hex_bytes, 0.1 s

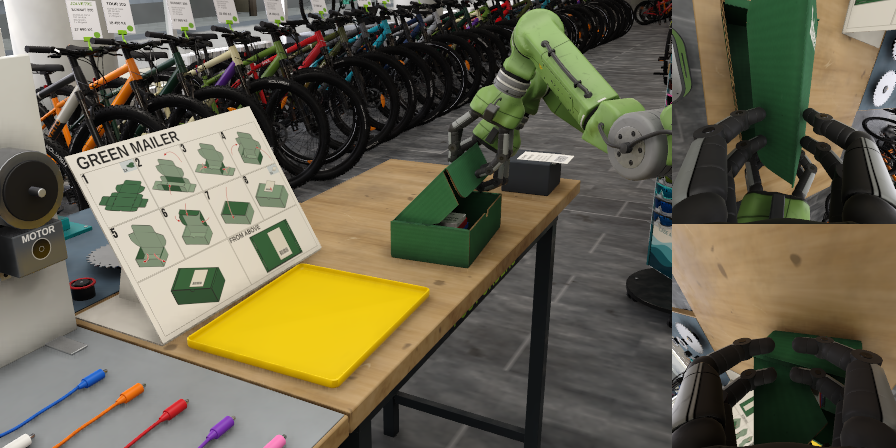R 253 422 1404, -51 85 8, 72 48 -50, 16, tips 19 -16 131, 18 16 131, -18 13 131, -18 -16 131. L 238 344 1296, -39 90 19, -81 -44 39, 41, tips 19 28 147, 18 -28 146, -18 -29 147, -18 28 146. Base. Camera 1341, -1 34 94, 100 4 0

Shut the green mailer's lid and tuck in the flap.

800800800800800800E028008008008008008008008008008008008008007DC83781E7F47F8AC4800800800800800800800800800800800800800800800
